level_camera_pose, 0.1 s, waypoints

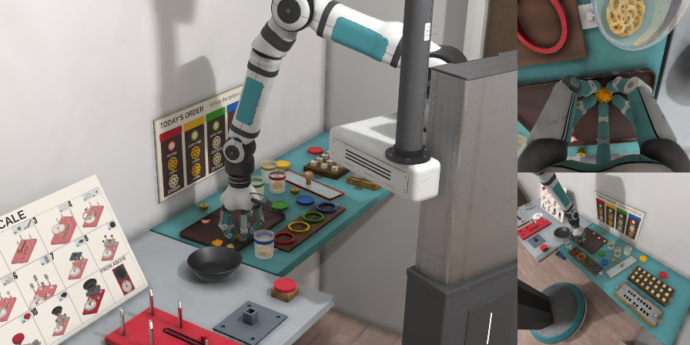R -56 951 1788, 0 100 0, -99 0 11, 28, tips 0 -22 146, 20 -6 146, 13 18 146, -13 17 147, -19 -6 145. Base. Camera 971, 0 40 92, 100 1 0
R486738697500600500401500511028t500500500i500500500m500500500r500500500l500500500 B500500500

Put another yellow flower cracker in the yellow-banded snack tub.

R486738697500600500401500511014t500503499i496502498m498497499r503496498l501500499
